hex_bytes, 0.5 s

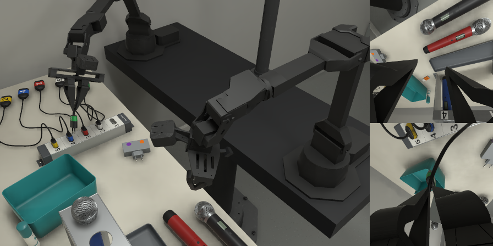R -317 620 814, -7 78 -62, 83 39 39, 4. L 16 599 529, -22 97 8, -5 7 -100, 48. Camera 812, 0 64 77, 100 0 0

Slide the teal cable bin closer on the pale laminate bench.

800800800800800800FFF35F514A3C8B1694BC05C8
